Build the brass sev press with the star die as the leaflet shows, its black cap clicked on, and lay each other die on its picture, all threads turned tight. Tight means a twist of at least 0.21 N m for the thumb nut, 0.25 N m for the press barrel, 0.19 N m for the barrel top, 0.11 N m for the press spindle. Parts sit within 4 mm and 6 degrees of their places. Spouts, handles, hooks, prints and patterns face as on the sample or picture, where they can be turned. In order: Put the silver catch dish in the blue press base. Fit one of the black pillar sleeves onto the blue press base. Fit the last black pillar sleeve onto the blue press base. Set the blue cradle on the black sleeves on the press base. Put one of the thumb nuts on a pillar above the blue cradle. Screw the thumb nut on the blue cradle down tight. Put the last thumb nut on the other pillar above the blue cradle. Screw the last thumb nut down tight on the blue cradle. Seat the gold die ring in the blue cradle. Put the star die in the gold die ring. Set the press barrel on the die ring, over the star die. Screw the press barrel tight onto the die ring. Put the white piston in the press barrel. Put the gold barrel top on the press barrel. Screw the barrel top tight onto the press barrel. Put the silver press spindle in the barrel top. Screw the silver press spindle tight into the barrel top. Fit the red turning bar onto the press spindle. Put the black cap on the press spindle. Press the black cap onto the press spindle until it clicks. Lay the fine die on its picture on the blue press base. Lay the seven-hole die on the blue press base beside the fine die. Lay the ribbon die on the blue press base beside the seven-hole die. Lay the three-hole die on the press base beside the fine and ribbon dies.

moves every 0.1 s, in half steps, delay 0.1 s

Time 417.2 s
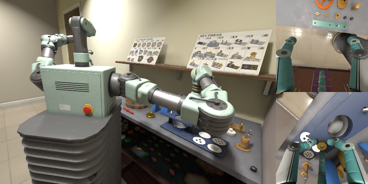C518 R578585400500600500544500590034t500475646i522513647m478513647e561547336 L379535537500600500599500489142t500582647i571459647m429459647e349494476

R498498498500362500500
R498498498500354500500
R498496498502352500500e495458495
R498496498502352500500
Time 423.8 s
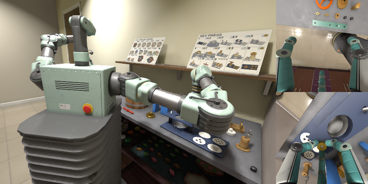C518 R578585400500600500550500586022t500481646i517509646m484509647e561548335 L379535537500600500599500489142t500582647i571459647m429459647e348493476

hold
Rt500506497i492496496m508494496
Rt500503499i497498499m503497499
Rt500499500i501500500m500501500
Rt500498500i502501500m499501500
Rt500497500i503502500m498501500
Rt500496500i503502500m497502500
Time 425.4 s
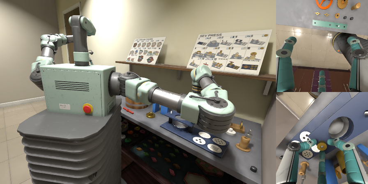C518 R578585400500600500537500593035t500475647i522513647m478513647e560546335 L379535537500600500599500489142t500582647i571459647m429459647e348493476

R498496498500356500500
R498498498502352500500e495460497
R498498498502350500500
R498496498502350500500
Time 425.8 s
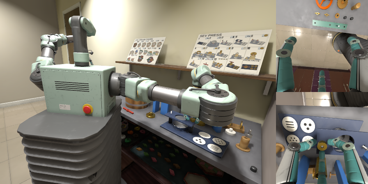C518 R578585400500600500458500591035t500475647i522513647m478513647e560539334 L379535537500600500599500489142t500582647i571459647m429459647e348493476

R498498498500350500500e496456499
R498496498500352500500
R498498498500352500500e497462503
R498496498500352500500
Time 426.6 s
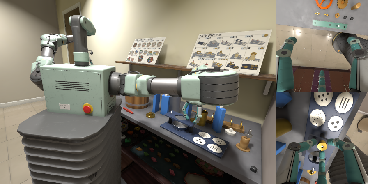C518 R578585400500600500420500440035t500475647i522513647m478513647e557524333 L379535537500600500599500489142t500582647i571459647m429459647e348493476

R498498498500350500500e495466505
R500498498500350500500
R500496498502350500500e495472507
R500496498502350500500
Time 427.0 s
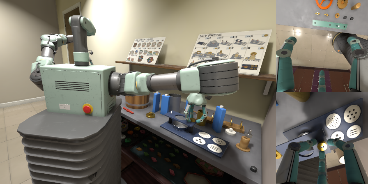C518 R578585400500600499497499400035t500475647i522513647m478513647e556518334 L379536537500600500599500489142t500582647i571459647m429459647e348493476

R500496498502352500500e495476505
R498498498500352500500
R498498498500350500500e498478509
R498496498500350500500
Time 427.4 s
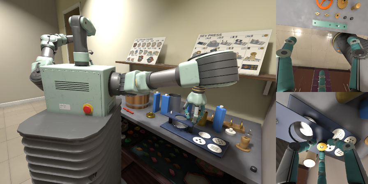C518 R578585400500600500576500435035t500475647i522513647m478513647e555513335 L379535537500600500599500489142t500582647i571459647m429459647e348493476

R498498498500360500500
R498498498500376500500e499484506
R497498497500414500500
R500496498500454500500
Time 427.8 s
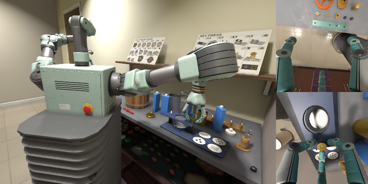C518 R578585400500600500599500513035t500475647i522513647m478513647e554509336 L379535537500600500599500489142t500582647i571459647m429459647e348493476

R500496498500484500500
hold
R498498498
hold
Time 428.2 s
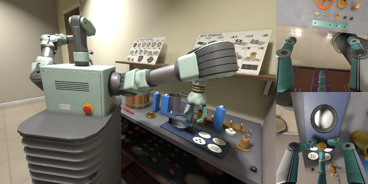C518 R578585400500600500594500534035t500475647i522513647m478513647e554508336 L379535537500600500599500489142t500582647i571459647m429459647e348493476

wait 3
R498498498
hold
hold
Rt500505500i495497500m505497500
hold
Rt500505500i495497500m505497500
Rt500505500i495497500m506497500
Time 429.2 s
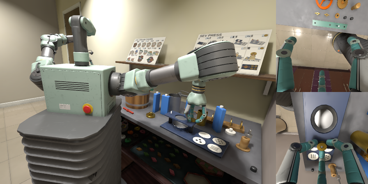C518 R578585400500600500594500533027t500479647i518511647m481511647e554509336 L379535537500600500599500489142t500582647i571459647m429459647e348493476

Rt500501500i495497500m501499500
Rt500504498i495497497m506497497
Rt500508496i490494494m511493494
Rt500509496i490494494m512493494
R499498496502514500500
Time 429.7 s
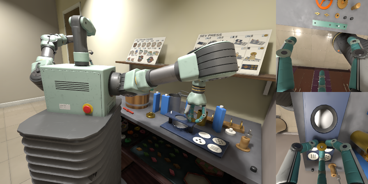C518 R578585400500600500594500533023t500480647i516509647m483510647e554509336 L379535537500600500599500489142t500582647i571459647m429459647e348493476

R497498497502548500500
R497498497500586500500
R498498498500620500500i490496495m510493495e508520498
R498496498500638500500
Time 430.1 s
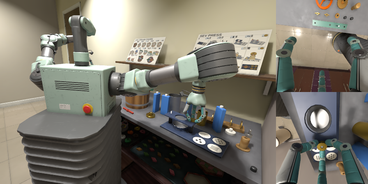C518 R578585400500600500600500502023t500481646i518509647m484511647e554509336 L379535537500600500599500489142t500582647i571459647m429459647e348493476

R498496498500646500500e509532496
R498496498500650500500i487495494m510491494
R500498498500650500500t500509496i486494493m511490493
R500496498500650500500t500510495i484494492m512489492e507528496
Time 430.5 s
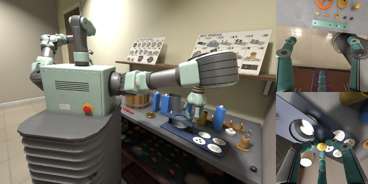C518 R578585400500600500566500425023t500481646i517509646m484510647e555514335 L379535537500600500599500489142t500582647i571459647m429459647e348493476

R498496498500650498500i484494493m512490493
R498496498500650500500e510536498
R498496498500650500500i485494493
R498496498500650500500e510536498
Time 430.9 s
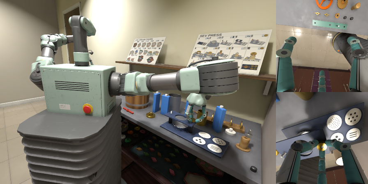C518 R578585400500600500484500401022t500481646i517509646m484510647e556519334 L379535537500600500599500489142t500582647i571459647m429459647e348493476

R498496498500650500500
R498496498500650500500e511540504
R498496498500650500500
R500496498500650500500e511542506
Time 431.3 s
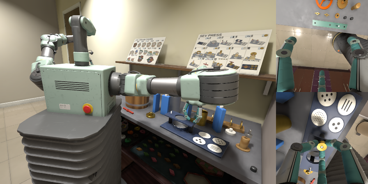C518 R578585400500600500413500451022t500481646i517509646m483510647e557525333 L379535537500600500599500489142t500582647i571459647m429459647e348493476

R500496498500650500500
R500496498500650500500e509542504
R498496498500650500500
R498496498498650500500e512542510
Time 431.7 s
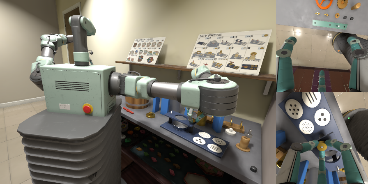C518 R578585400500600500407500537022t500481646i516509646m483510647e558532332 L379536537500600500599500489142t500582647i571459647m429459647e348493476

R498496498498650500500
R500496498500650500500e512546510
R500496498500650500500
R498496498500644500500
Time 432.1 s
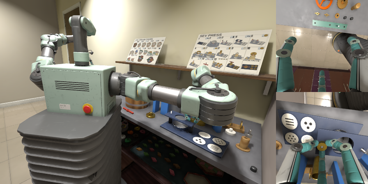C518 R578586400500600500471500596022t500481646i517509646m483510647e559539333 L379535537500600500599500489142t500582647i571459647m429459647e348493476

R498496498500632500500e509544512
R498496498500608500500t500509497i487495494m511490494
R498496498500566500500t500507497i489497495m508492495
R498496498500530500500
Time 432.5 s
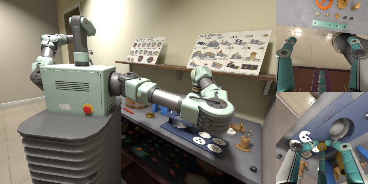C518 R578586400500600500544500590022t500481646i517509646m484510647e560547335 L379535537500600500599500489142t500582647i571459647m429459647e348493476

Ri488497495m509491495
Rt500509497i486496494m510490494
Rt500510496i485495493m511489493
Rm512489493
hold
Ri484495493
hold
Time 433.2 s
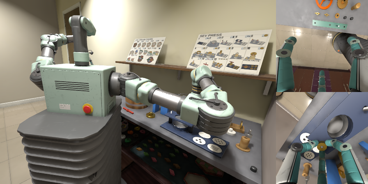C518 R578586400500600500550500587022t500481646i517509646m484510647e561548335 L379535537500600500599500489142t500582647i571459647m429459647e348493476

R500494498
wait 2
Rt500509496i487496494m510491494
R498496498t500504499i494498498m504496498
Rt500499500i501500500m499500500
Rt500498500i501501500m498501500
Rt500497500i502502500m497501500
Rt500496500i503502500m497502500
Ri504503500m496502500
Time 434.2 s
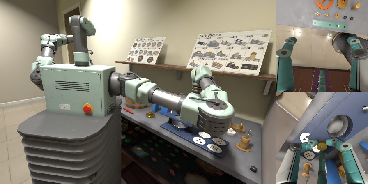C518 R578585400500600500550500586028t500478647i519510647m481511647e561548335 L379535537500600500599500489142t500582647i571459647m429459647e348493476

Ri503502500
hold
hold
R498498498500498500500
R498498498500470500500
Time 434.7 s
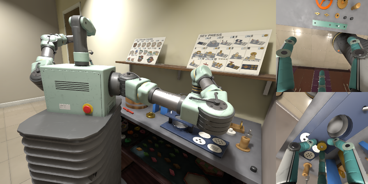C518 R578585400500600500550500586035t500475647i522512647m478513647e561548335 L379535537500600500599500489142t500582647i571459647m429459647e348493476

R498496498500434500500
R500496498500394500500
R500496498500370500500e496460491
R498496498500358500500
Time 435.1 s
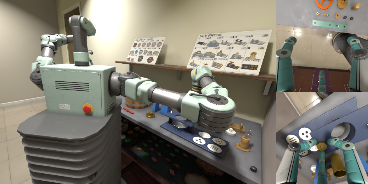C518 R578585400500600500511500599035t500475647i522512647m478513647e560545335 L379535537500600500599500489142t500582647i571459647m429459647e348493476

R498496498502352500500
R498496498502350500500e492456493
R498498498502350500500
R498498498500350500500e495460497
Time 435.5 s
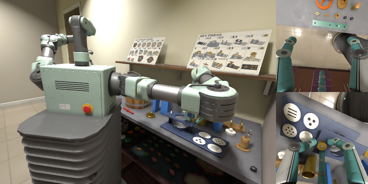C518 R578585400500600500430500572035t500475647i522512647m478513647e559536333 L379535537500600500599500489142t500582647i571459647m429459647e348493476

R498496498500352498500
R498496498500352500500e496458501
R497498497500350500500
R500498498500350500500e494462501
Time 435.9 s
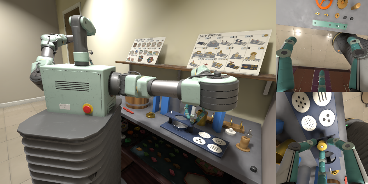C518 R578585400500600500400500491035t500475647i522512647m478513647e558529333 L379535537500600500599500489142t500582647i571459647m429459647e348493476

R500496498502350500500
R498496498502352500500e495468503
R498496498500350500500
R498498498500350500500e497470507
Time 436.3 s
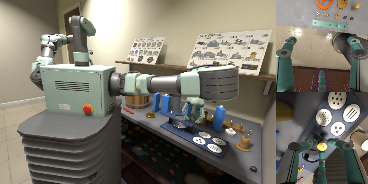C518 R578585400500600500444500417035t500475647i522512647m478513647e556522333 L379535537500600500599500489142t500582647i571459647m429459647e348493476

R500498498500350500500
R498498498500352500500e495472505
R498496498502350500500
R497496497502350500500e495478507
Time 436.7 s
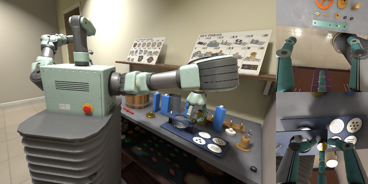C518 R578585400500600499530499405035t500475647i522512647m478513647e556516334 L379535537500600500599500489142t500582647i571459647m429459647e348493476

R499496496500350500500
R500498498500350500500
R498498498500352500500e498476511
R498498498500362500500
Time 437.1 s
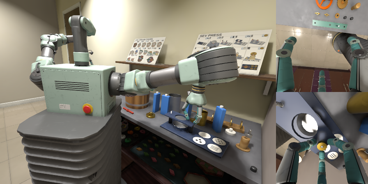C518 R578585400500600500593500464035t500475647i522512647m478513647e554511335 L379535537500600500599500489142t500582647i571459647m429459647e348493476

R498496498500376500500
R500496498500414500500e501492506
R500496498500454500500
hold
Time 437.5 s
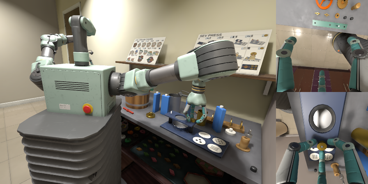C518 R578585400500600500596500530035t500475647i522512647m478513647e554508336 L379535537500600500599500489142t500582647i571459647m429459647e348493476

hold
R498498498
hold
hold
R498498498
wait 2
Rt500506500i495498500m505497500
hold
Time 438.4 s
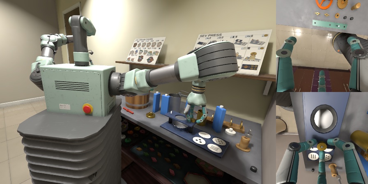C518 R578585400500600500595500532035t500475647i522512647m478513647e554509336 L379535537500600500599500489142t500582647i571459647m429459647e348493476

Rt500506500i495497500m505497500
Ri495497500m505497500
Rt500500499i495497499m501499499
R500498498t500504498i497498498m503498498
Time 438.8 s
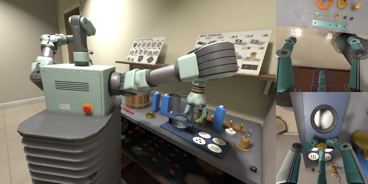C518 R578585400500600500595500532024t500480647i517510648m482510648e554509336 L379535537500600500599500489142t500582647i571459647m429459647e348493476

Rt500508497i492496496m509495496
Rt500510497i490494495m511494495
R498498498500510500500t500509496
R498498498500540500500
R500498498500576500500i490495495
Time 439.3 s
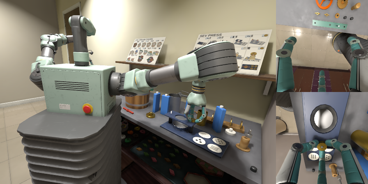C518 R578585400500600500596500530022t500481647i517509647m483510647e554509336 L379535537500600500599500489142t500582647i571459647m429459647e348493476

R500498498500610500500i489495495m509493495e505516497
R500496500502616500500t500510496i487495494m509491494
R498496500502596500500t500511496i485496493m510489494
R498498498500570500500t500512495i483497492m510487493
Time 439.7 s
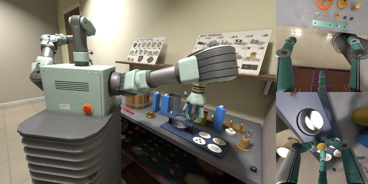C518 R578585400500600500596500471022t500481646i518506646m485513646e554511336 L379535537500600500599500489142t500582647i571459647m429459647e348493476

R498498498500554500500i483499493m510485493
R498496498500492500500i482500493m510484493
Rm509483493
hold
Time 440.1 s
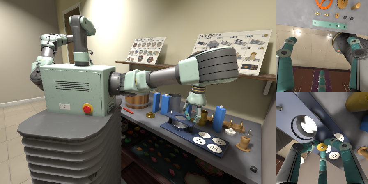C518 R578585400500600500589500453022t500482646i518506646m485512646e555512335 L379535537500600500599500489142t500582647i571459647m429459647e348493476

Ri482500493
hold
Rt500513494i480499491m515484490
Rt500520490i472494485m523480483
R497498497500502500500t500521489i471493483m525479482
R497498497500510500500m525479481e504508499
R499496496500518500500e503510497
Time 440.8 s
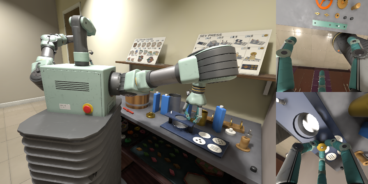C518 R578585400500600500592500460021t500482646i516508646m483510647e554511336 L379535537500600500599500489142t500582647i571459647m429459647e348493476

R499496496500526500500
R497496497500528500500
R498496498500528500500
R498496498500528500500
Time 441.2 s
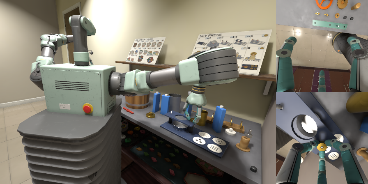C518 R578586400500600500586500449021t500482646i516508646m484510646e555512335 L379535537500600500599500489142t500582647i571459647m429459647e348493476

R498496498500528500500
R498496498500526498500
R498496498500520498500i471493483m523477482
R498496498500516500500
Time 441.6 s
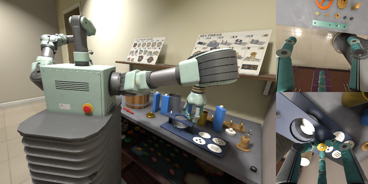C518 R578586400500600500577500436021t500482646i516508646m484511646e555512335 L379535537500600500599500489142t500582647i571459647m429459647e348493476

R497496497500512500500
R497496497502512500500
R498496498502510500500
R498496498500510500500
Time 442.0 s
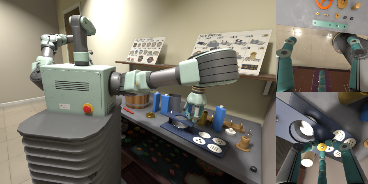C518 R578586400500600500572500431021t500482646i516508646m484511646e555513335 L379535537500600500599500489142t500582647i571459647m429459647e348493476

R498496498500510500500i470494483m522476482
R498496498500510500500
R498496498500498500500
hold
